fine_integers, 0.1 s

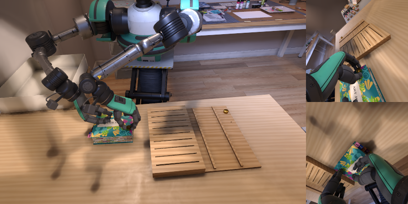R 507 -92 82, -15 92 -35, 6 -35 -94, 10, tips 15 34 125, 23 60 125, 6 59 124, -10 40 66, -21 39 60. L 530 -8 61, 1 1 -100, 20 -98 -1, 13, tips 15 -32 124, 23 -60 125, 7 -59 125, -10 -40 59, -21 -41 53. Base. Camera 990 154 570, -76 -11 -64, -12 99 -3
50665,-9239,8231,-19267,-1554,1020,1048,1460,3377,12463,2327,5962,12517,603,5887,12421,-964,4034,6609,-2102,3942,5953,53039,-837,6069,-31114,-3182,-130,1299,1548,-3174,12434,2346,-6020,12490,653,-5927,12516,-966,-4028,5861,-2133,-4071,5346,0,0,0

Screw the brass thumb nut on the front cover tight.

50596,-9305,7692,-19163,-1506,1083,1395,1472,3388,12418,2329,5960,12519,618,6605,12544,-967,4039,6573,-2083,3942,5968,53042,-1047,5929,-31004,4171,-40,30,1548,-4274,12134,2246,-5520,12390,553,-5426,12316,-971,-4110,5738,-2133,-4171,5146,-1,7,3
